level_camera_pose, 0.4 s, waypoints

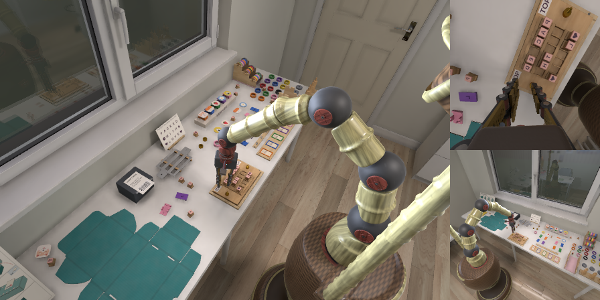R 67 994 761, 1 100 0, 99 -1 -11, 28. Base. Camera 1085, 5 72 69, 100 -7 0
R517749440501600500599499489028 B500500500

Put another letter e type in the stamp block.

R493750420500600500586500551027
